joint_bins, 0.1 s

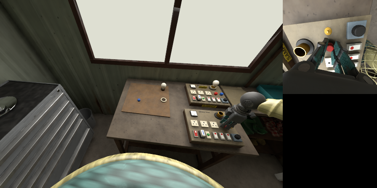R joints 132 79 34 122 88 73 149, 557 -460 75, 0 0 -100, -95 32 0, 20. Torso joints 639. Base. Camera 131 13 690, 70 12 -71, 17 -99 0

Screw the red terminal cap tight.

128 128 128 128 128 128 128 73 128 128 128 128
